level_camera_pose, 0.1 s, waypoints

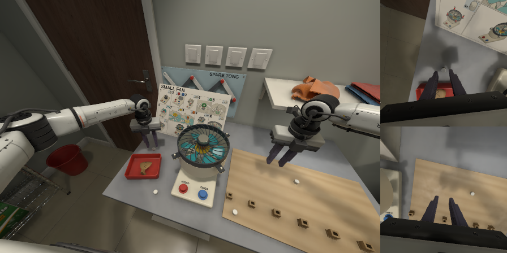R 343 449 282, 0 100 0, 96 0 -29, 34. L -204 534 441, 0 100 0, 99 0 16, 34. Base. Head 10 42. Camera 585, 0 67 74, 100 0 0
R586612320500600500596500471034 L449633360500600500599500516034 B500500500 E500500

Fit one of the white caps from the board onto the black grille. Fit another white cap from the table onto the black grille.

R606625315500600500596500471034 L449634360500600500599500515034 E505496
